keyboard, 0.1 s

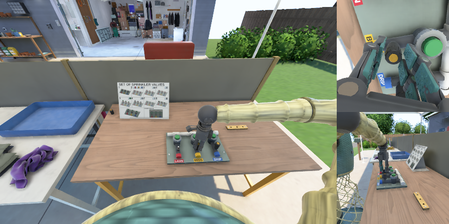R 175 565 369, 0 100 0, 41 0 91, 34. Base. Head 0 41. Camera 663, 0 65 76, 100 0 0

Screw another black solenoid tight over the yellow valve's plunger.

> a1 q11
